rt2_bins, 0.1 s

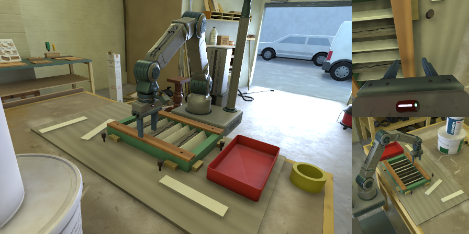R 592 74 105, 0 0 -100, 100 0 0, 62. Base. Camera 1096 547 463, -76 -52 -40, -58 81 4

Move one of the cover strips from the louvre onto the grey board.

0 126 125 124 128 128 128 111 128 128 128
